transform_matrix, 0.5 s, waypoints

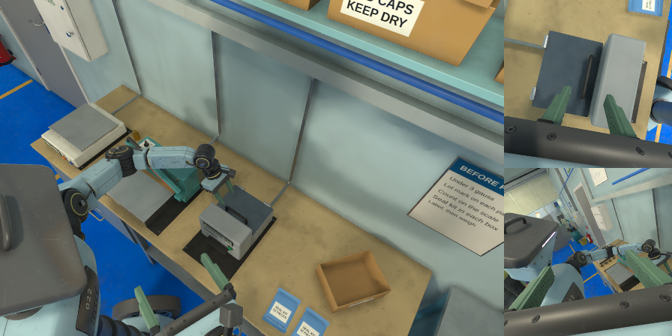R 343 -60 1520, -45 88 -13, 88 42 -21, 110. L 466 413 987, 31 -26 -91, -70 -71 -4, 51. Camera 427 -250 2078, 12 58 -81, 99 -15 3
right matrix: 0.130 0.883 -0.451 0.343 0.204 0.421 0.884 -0.060 0.970 -0.207 -0.126 1.520; gripper: 0.110
left matrix: 0.636 -0.705 0.314 0.466 -0.655 -0.708 -0.263 0.413 0.408 -0.038 -0.912 0.987; gripper: 0.051

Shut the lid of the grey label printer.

right matrix: 0.129 0.883 -0.450 0.343 0.205 0.421 0.884 -0.060 0.970 -0.207 -0.126 1.520
left matrix: 0.537 -0.679 0.500 0.419 -0.691 -0.694 -0.201 0.407 0.483 -0.238 -0.842 1.057; gripper: 0.110
